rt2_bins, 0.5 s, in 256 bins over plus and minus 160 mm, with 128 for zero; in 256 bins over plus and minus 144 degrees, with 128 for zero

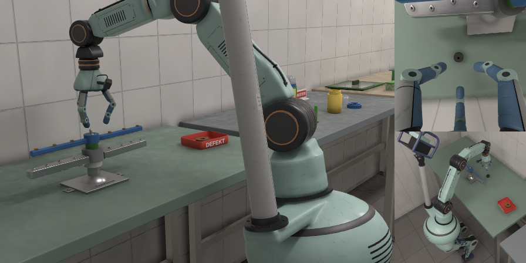R 529 153 142, 1 0 -100, 55 84 1, 58, tips 0 -37 147, 32 18 147, -32 18 146. Base. Camera -616 960 415, 65 -72 -22, -74 -67 -2

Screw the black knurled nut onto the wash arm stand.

0 134 124 65 128 128 146 150 128 128 128 128 128 128 128 128 128 128 128 128
